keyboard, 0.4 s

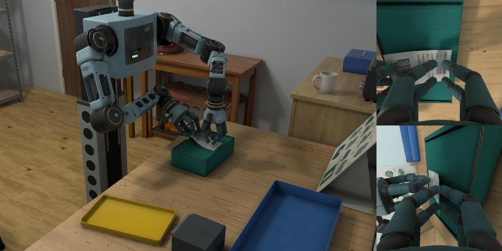R 46 688 1429, 69 56 -45, -48 83 30, 0, tips 18 -6 131, 19 6 131, -19 5 131, -19 -7 130. L 118 693 1385, 0 100 0, 84 0 -54, 7, tips 19 12 131, 19 -11 131, -19 -12 131, -19 12 131. Base. Camera 798, 1 42 91, 100 -3 0

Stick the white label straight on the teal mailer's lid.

R> r1 s1 z23 thumb 0 -19 1 index 0 21 1 middle 0 23 1 ring 0 -22 2 L> f3
